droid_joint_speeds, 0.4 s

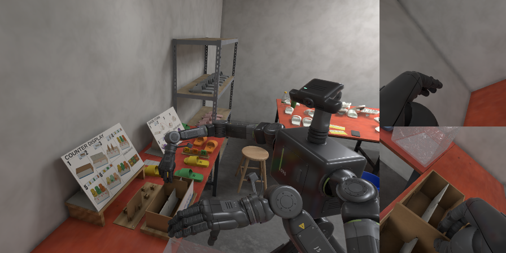R joints 70 56 -68 76 108 -67 -52, 525 -304 160, -3 3 -100, 44 90 1, 0, tips 16 42 123, 21 55 124, 3 54 122, -10 40 66, -21 39 59. L joints 61 53 -29 122 41 -76 40, 532 255 426, 57 -6 -82, -82 9 -57, 96, tips 15 12 123, 21 -106 124, 4 -106 125, -13 -107 122, -28 -104 102. Torso joints 320. Base. Camera 619 619 867, -19 -90 -40, -98 20 2

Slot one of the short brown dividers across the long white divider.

[-0.04, -0.01, 0.00, -0.02, -0.01, 0.04, -0.03, 1.00, 0.000, 0.000, 0.000, 0.000, 0.000, 0.000, 0.000, 0.000, 0.000, 0.000, 0.000, 0.000, 0.000, 0.000, 0.000, 0.00, 0.00, 0.00, 0.00, 0.00, 0.00, 0.00, 0.00, 0.000, 0.000, 0.000, 0.000, 0.000, 0.000, 0.000, 0.000, 0.000, 0.000, 0.000, 0.000, 0.000, 0.000, 0.000, 0.000, 0.000, 0.000, 0.000]
